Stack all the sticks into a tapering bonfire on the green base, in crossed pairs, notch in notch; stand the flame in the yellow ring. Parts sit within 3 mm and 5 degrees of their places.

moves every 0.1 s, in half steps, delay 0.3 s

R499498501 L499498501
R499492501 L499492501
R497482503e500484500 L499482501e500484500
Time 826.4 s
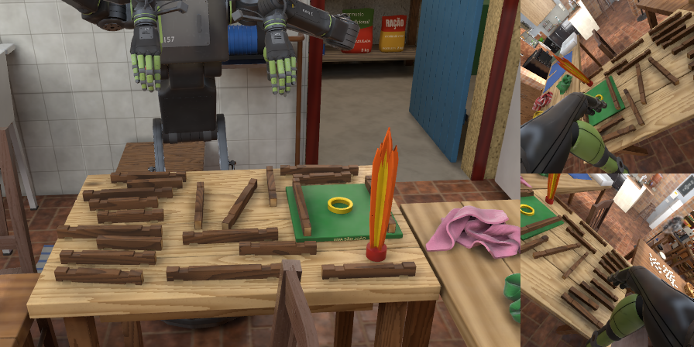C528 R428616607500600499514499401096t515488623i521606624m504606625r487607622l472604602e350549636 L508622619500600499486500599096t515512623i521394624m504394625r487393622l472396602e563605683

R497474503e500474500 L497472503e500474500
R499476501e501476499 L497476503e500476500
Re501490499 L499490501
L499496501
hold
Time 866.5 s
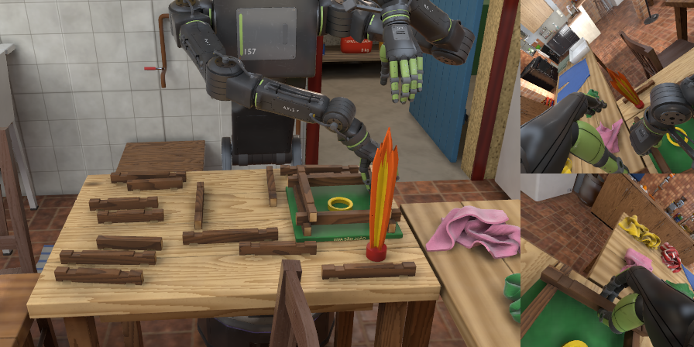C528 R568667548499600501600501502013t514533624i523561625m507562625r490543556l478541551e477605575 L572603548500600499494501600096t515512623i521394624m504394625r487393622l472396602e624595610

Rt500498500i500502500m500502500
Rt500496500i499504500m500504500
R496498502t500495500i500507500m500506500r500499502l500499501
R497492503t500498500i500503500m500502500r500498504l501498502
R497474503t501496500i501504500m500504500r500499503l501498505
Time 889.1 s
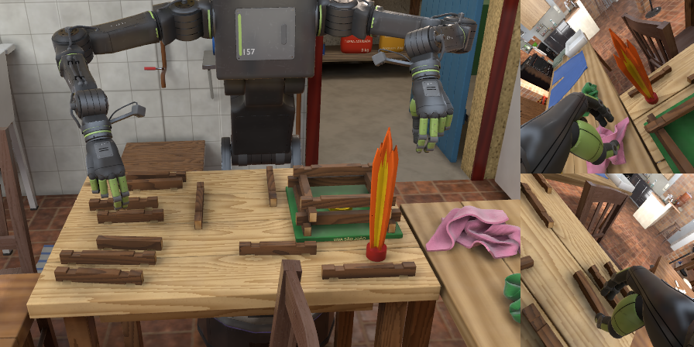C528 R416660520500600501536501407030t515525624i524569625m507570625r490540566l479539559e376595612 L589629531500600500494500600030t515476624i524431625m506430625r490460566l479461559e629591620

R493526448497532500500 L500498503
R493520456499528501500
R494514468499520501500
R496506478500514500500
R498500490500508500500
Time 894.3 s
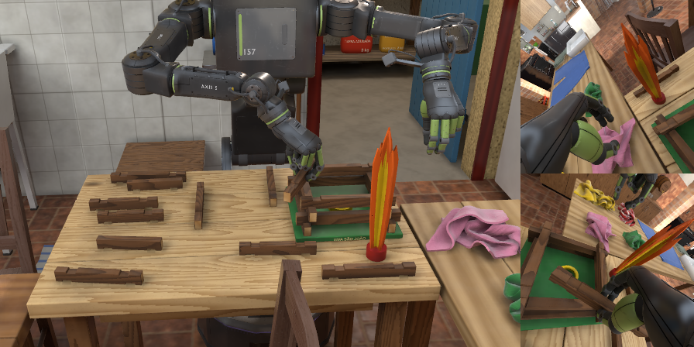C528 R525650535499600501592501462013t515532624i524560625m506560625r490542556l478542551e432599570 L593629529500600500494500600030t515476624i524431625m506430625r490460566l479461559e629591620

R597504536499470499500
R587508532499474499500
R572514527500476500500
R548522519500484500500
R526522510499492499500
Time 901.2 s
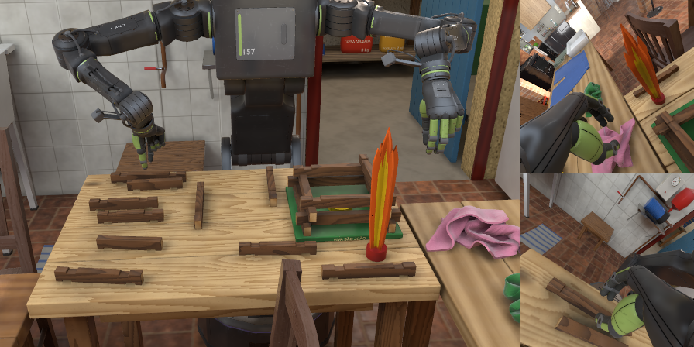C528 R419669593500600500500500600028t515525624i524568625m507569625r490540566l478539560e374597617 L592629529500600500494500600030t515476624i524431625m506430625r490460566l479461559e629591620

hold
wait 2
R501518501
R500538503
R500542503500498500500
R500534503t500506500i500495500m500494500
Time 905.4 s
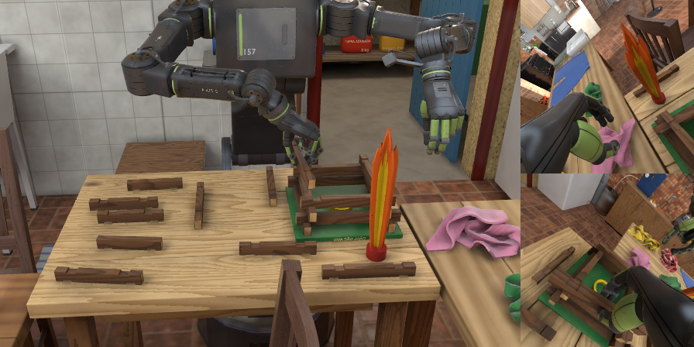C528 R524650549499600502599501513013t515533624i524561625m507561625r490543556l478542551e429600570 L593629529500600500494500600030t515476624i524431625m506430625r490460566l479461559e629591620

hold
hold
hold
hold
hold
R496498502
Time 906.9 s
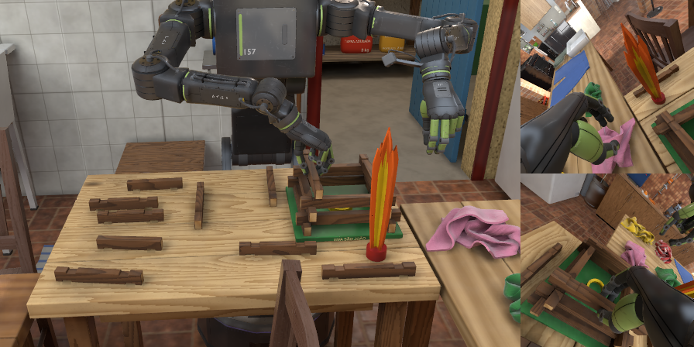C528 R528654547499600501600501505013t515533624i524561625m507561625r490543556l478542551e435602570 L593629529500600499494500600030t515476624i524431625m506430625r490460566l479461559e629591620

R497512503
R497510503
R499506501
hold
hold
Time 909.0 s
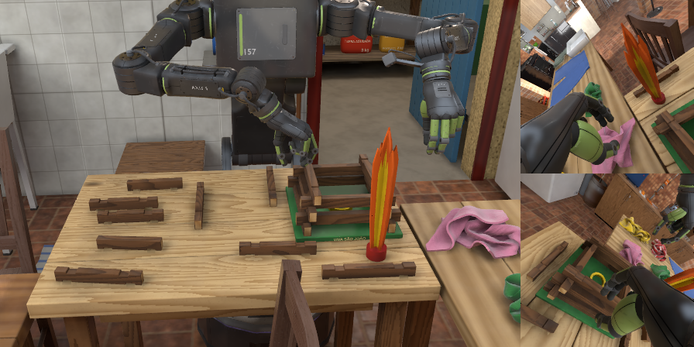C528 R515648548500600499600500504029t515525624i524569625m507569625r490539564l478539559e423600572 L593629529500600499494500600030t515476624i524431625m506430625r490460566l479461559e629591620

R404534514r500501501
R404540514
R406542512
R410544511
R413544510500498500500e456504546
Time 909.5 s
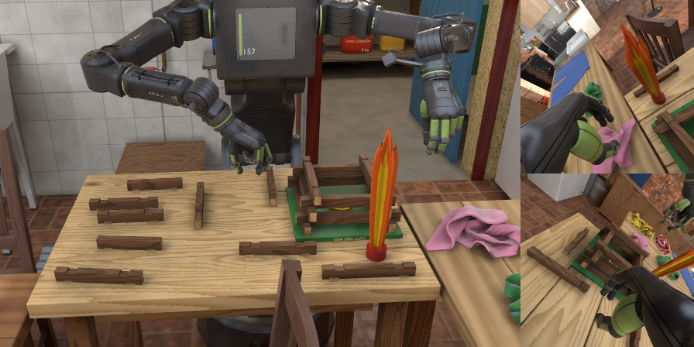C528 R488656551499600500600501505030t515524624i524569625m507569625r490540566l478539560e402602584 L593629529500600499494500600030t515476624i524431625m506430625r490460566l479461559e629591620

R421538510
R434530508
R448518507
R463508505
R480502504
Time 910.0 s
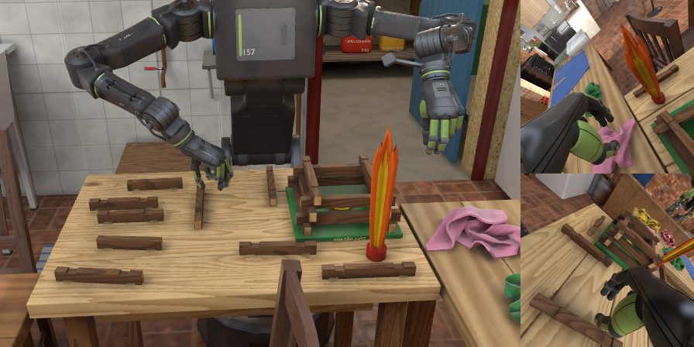C528 R465668554500600500600500506030t515524624i524569625m507569625r490540566l478539560e388604597 L592629529500600499494501600030t515476624i524431625m506430625r490460566l479461559e629592620

hold
hold
hold
hold
hold
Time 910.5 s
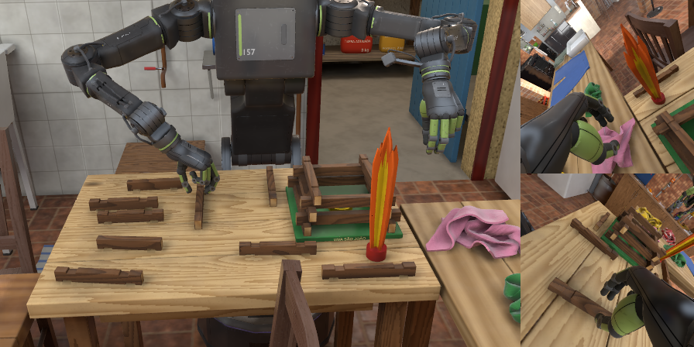C528 R458670555499600500600501506030t515524624i524569625m507569625r490540566l478539560e384604602 L592628529500600499494501600030t515476624i524431625m506430625r490460566l479461559e629591620

R501498501
hold
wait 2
R499518504
R497538506
R497542503
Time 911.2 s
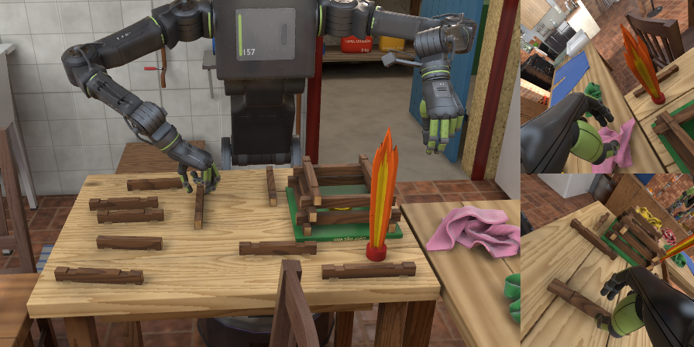C528 R458670555499600500600501506030t515524624i524569625m507569625r490540566l478539560e384604602 L592629529500600499494500600030t515476624i524431625m506430625r490460566l479461559e629591620

R499534501t500506500i500494500m500494500
R500524503t500502500i500498500m499499500
R500516503t500507499i499496499m499496499r500500499l501500499
Rt500504500i500494500m500494500r500499500l501500500
Ri500495500m500495500r500500501
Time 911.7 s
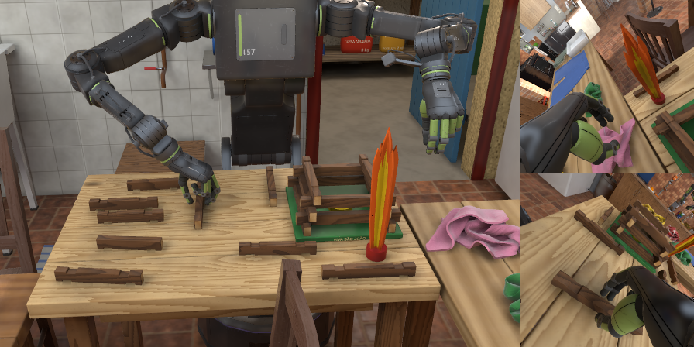C528 R458679555499600500600501506025t515527624i524567626m507567626r490540566l478539560e385608602 L592629529500600499494500600030t515476624i524431625m506430625r490460566l479461559e629591620

R499498501t500502500m500495500r500500501
Rt500501500m500499500
Rt500507498i499496499m500496499r500500498l500500499
R499496501t501514496i499493498m500494497r500500497l500500497
R499480501t501517494i499492497m500492496l501500497
R503462500500502500500r500500497e494478497
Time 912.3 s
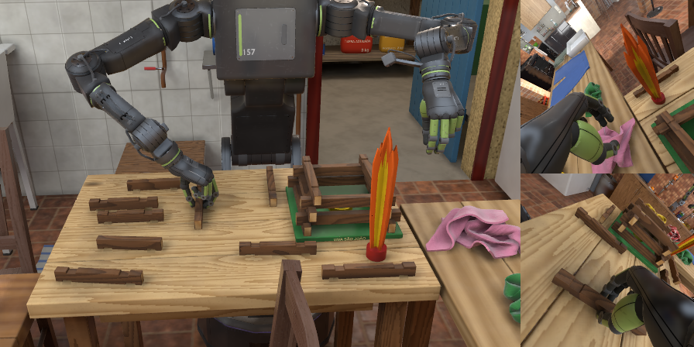C528 R458680555499600500600501506016t515531624i524562626m506561626r490540566l479539560e386609602 L592629529500600499494501600030t515476624i524431625m506430625r490460566l479461559e629591620

R512440495500508500500i499492498m499492497r500500497l501501497
R528424487500514500500
R549424482500522500500r500500497
R565432478500532500500i498491497r500500497l500500498
R572444479500536500500
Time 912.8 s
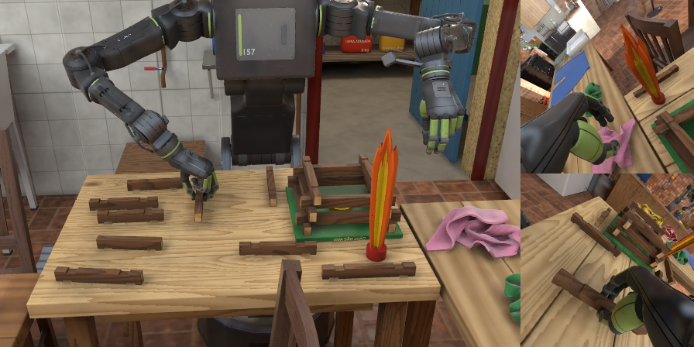C528 R459673554499600500600501503013t515533624i524561625m507561625r490540562l479539556e385605602 L592628529500600499494501600030t515476624i524431625m506430625r490460566l479461559e629591620

R574454483500536500500r500501497l500500498
R573462487500538500500
R573468490500538497500
R571472496500538497500t502516495r499501499l500501499e546492458
R571474499500538500500
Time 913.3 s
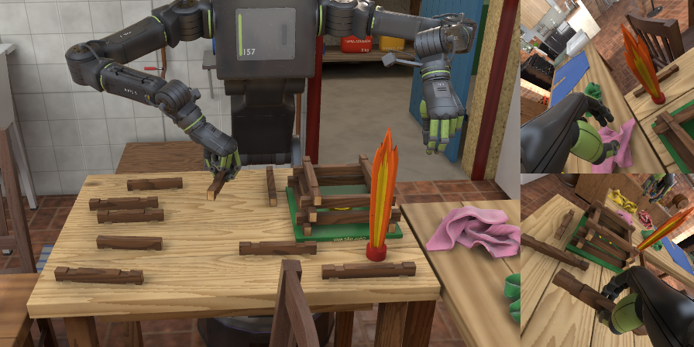C528 R476657549499600500597501475013t515532624i523560625m506561625r490540558l479540553e390601593 L593629529500600500494500600030t515476624i524431625m506430625r490460566l479461559e629591620

R571474502500538500500
R570478503501538499500r500501499l500501499
R568480508501538499500
R569482510500538500500
R570484515499538499500
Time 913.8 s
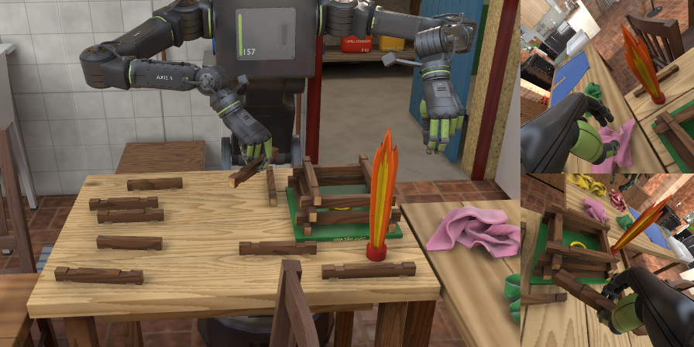C528 R496649547499600500582501443013t515532624i523560625m506560625r490541557l478541551e403599582 L593629529500600499494501600030t515476624i524431625m506430625r490460566l479461559e629591620

R569484516499538499500
R568488520500536500500e592500472
R567490525500536500500e598498478
R567492527500538500500e603502484
R565496532500538500500e606506493
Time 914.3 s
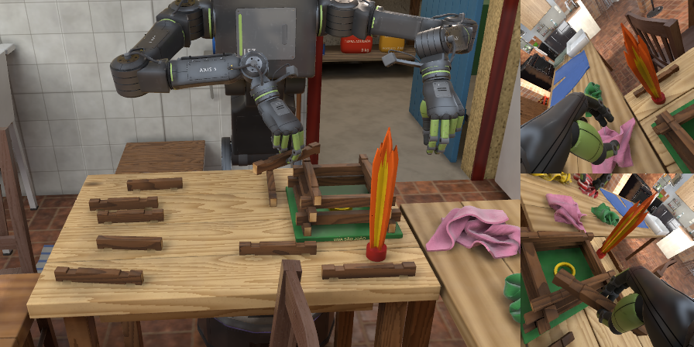C528 R516645549500600500557500418013t515532624i523560625m506560625r490542556l478542551e424602572 L593629529500600500494500600030t515476624i524431625m506430625r490460566l479461559e629591620

R564500533500536500500e602504500
R563504538500536500500e602496506
R556510539500532500500e591488509
R546518536499526499500e576498514
R530524524499518499500e553512515
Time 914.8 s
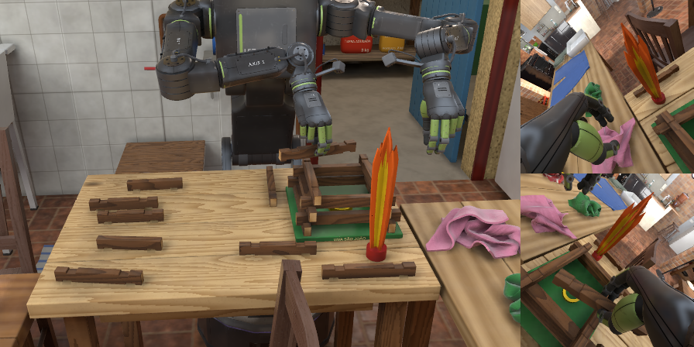C528 R534644556500600500526500403013t515532624i523560625m506560625r490542556l478542551e452602569 L593629529500600499494500600030t515476624i524431625m506430625r490460566l479461559e629591620

R516524515500512500500e532516512
R505514507
hold
R497498503
hold
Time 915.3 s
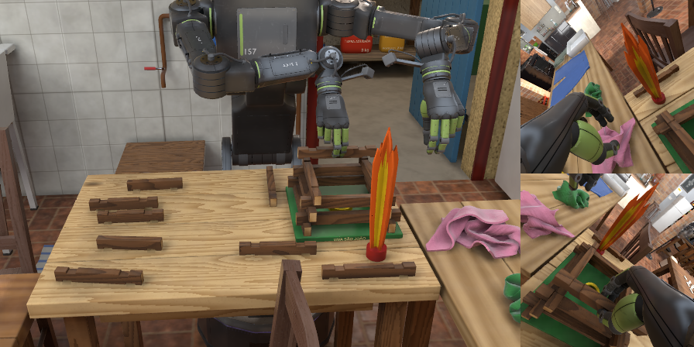C528 R546650564500600499504499400013t515532624i523560625m506560625r490542556l478542551e469603572 L593629529500600499494501600030t515476624i524431625m506430625r490460566l479461559e629591620

hold
hold
hold
R496498502
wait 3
R499500501
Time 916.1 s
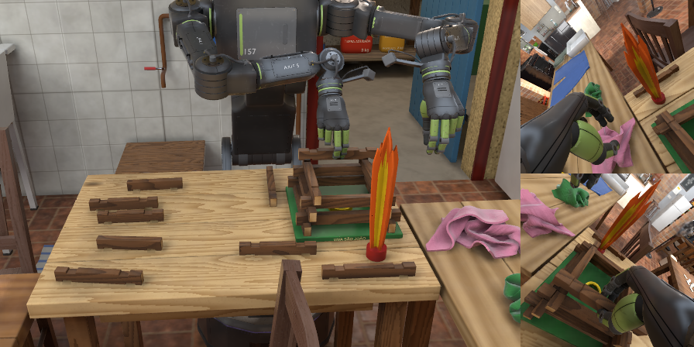C528 R546650564500600499504499400013t515532624i523560625m506560625r490542556l478542551e470603572 L593629529500600499494500600030t515476624i524431625m506430625r490460566l479461559e629591620

R499504501500498497500
R500508503
R497512503
R497512503
R499510501
R499506501
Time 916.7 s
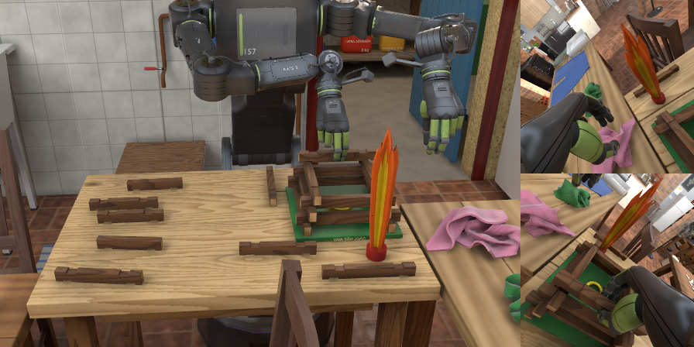C528 R546652564501600499505499400013t515532624i523560625m506560625r490542556l478542551e469604573 L593629529500600499494500600030t515476624i524431625m506430625r490460566l479461559e629591620

hold
hold
R499500501t501512497i499494498m500494498r500501500
R499502501t500504499i500498499m500498499
Rt500499500i500501500m500501500r500499500
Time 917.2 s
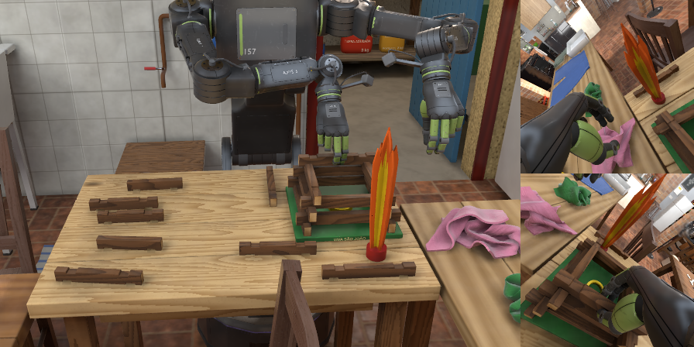C528 R546654564501600499505499400013t515532624i523560625m506560625r490542556l478542551e469606573 L593629529500600499494501600030t515476624i524431625m506430625r490460566l479461559e629591620

Rt500497500i500504500m500504500r500499500
R497498503t500496500i500505500m500506500
R497492503t500493500i500508500m500508500r500499504l500499504
R499474501t500495500l500499503
R493458499m500503500r500499507l501498506
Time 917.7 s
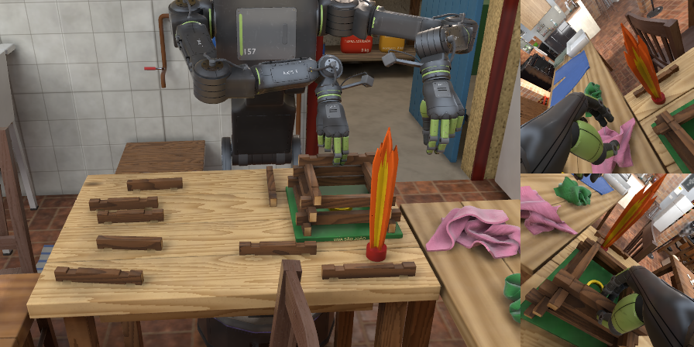C528 R546655564501600499505499400018t515530624i523563625m506563625r490542556l478542551e469606573 L593629529500600499494500600030t515476624i524431625m506430625r490460566l479461559e629591620

R468454490l500500503
R439460478r500500504l500500503 L496496504
R416474468r500500502l500500502e423482482 L484486509
R403486461r500500502e406484485 L467478516
R400496462r500500502 L442476526
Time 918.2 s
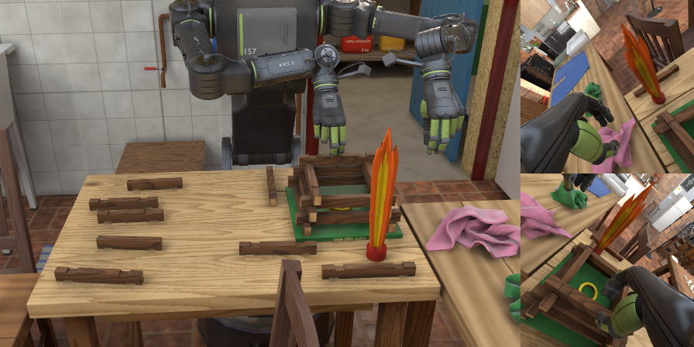C528 R542647563501600499505499400030t515524624i523570625m506569625r490540563l478540556e467603571 L593629529499600499494501600030t515476624i524431625m506430625r490460566l479461559e629591620

R402498463l500500501 L421480537
R402502463 L406484539500500497500
R403506461e400494515 L399488535
R403508461e405492522 L395492527501500496500
R403508461l501499501e407494529 L393496520501500493500
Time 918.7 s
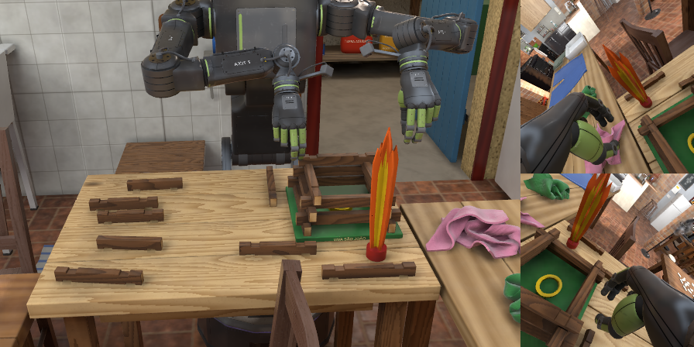C528 R516645552501600500505499400031t514524624i523570625m506569625r490540566l478540558e441601569 L579624536500600499494501600030t515476624i524431625m506430625r490460566l479461559e628591617

R403510461e410496535 L392500510501500493500e436496421
R402514463e414496542 L392506497501500493500
R402514463 L397512480501502490500
R403514461500500503500 L405522466499502489500
R403514461 L420532445499502489500
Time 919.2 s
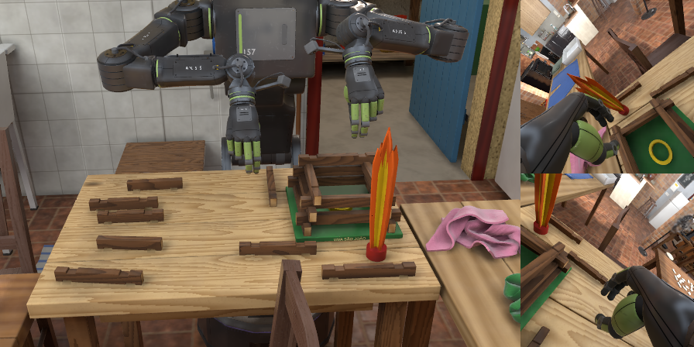C528 R490648541501600500505500400031t514524624i523570625m506569625r490540566l479539560e414599576 L550624540505600500494500600030t515476624i524431625m506430625r490460566l479461559e616591599

R406516461500500500500 L441538428499502489500
R407516463e449492545 L467544417501500490500
R409516464e460490539 L489550410500500492500
R419512468e468492533 L508552410498502493500
R431508473 L522554412498502496500
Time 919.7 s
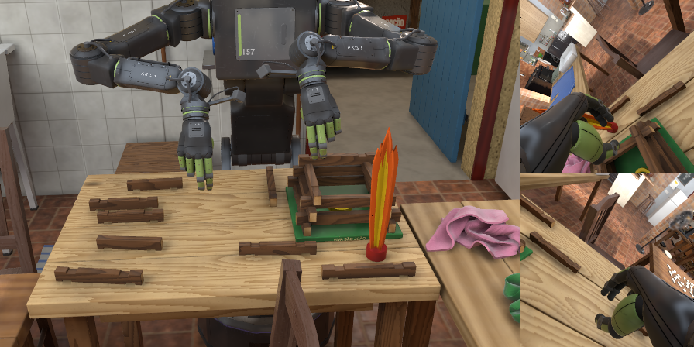C528 R463652530500600500505500400031t514524624i523570625m506569625r490540566l479539560e395598588 L529632526516599501495500600030t515476624i524431625m506430625r490460566l479461559e592593581

R448502480 L534556415498502496500e467518492
R464500486 L541558418498500496500e466516493
R481498494 L544560424
L546564431499502499500
L544562442
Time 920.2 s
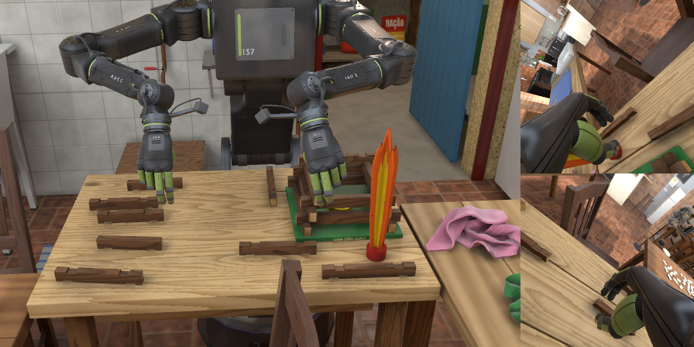C528 R443655522501600500505500400031t514524624i523570625m506569625r490540566l479539560e386596597 L532647501522598502496499600030t515476624i524431625m506430625r490460566l479461559e580597577

L539558457
L528548474497500500500
L518538489
L510520498
hold
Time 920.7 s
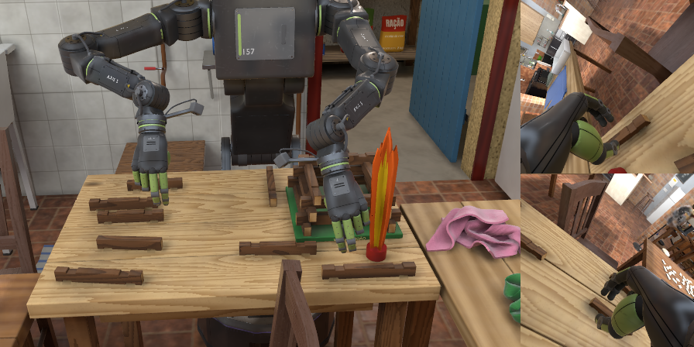C528 R442655521500600500505500400031t514524624i523570625m506569625r490540566l479539560e385596598 L542664486523597502496499600030t515476624i524431625m506430625r490460566l479461560e569604575

hold
L503498503
hold
R504498501
R506498503
hold
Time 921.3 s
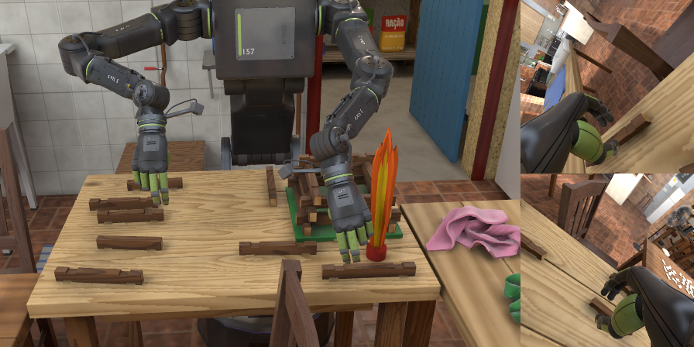C528 R442655521500600500505500400031t514524624i523570625m506569625r490540566l479539560e385596598 L544668484523597501496500600030t515476624i524431625m506430625r490460566l479461559e566606576

hold
hold
L503516505
L503536505
L502540507
L502534504t500494500i500505500m500505500
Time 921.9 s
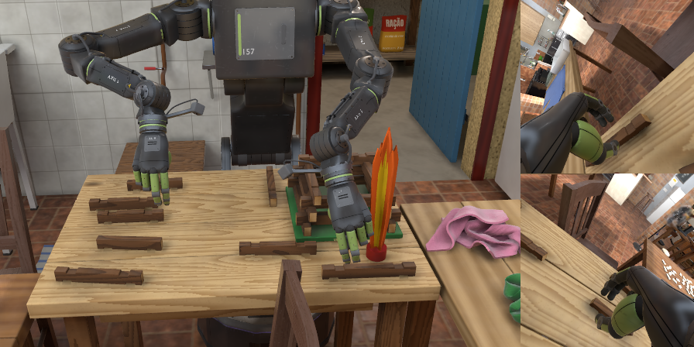C528 R442655521500600500505500400031t514524624i523570625m506569625r490540566l479539560e385596598 L543668484523597501496500600030t515476624i524431625m506430625r490460566l479461559e566606576

L503524503t500496500i500504500m500503500
L502514504t501494499i500502500r500500499l500500499
Lt500497500i500503500m500504500r500500499l500501500
L502500504t500497500i500504500r500500501
Lm500504500r500500501l500500501
